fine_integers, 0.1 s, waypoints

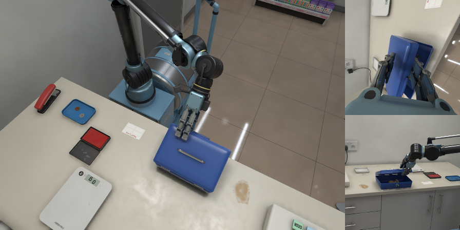R 579 459 1038, 67 1 -75, -75 0 -67, 48. Camera 955 591 1753, -49 -24 -84, -47 88 2
57922,45851,103799,-17987,17907,-6785,4803

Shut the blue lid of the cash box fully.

55881,45847,99954,-17147,17068,-7743,4777
